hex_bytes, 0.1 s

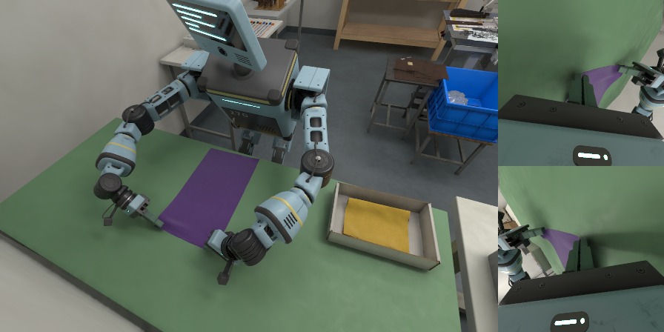R -355 728 410, 67 68 -30, -62 73 27, 2. L -168 730 321, -66 69 30, -63 -73 28, 2. Base. Camera 751, -4 73 68, 100 5 0

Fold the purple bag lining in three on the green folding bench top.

7F27EF7EE8237FD798FFF7F18137EF7E280D863FFF800800800
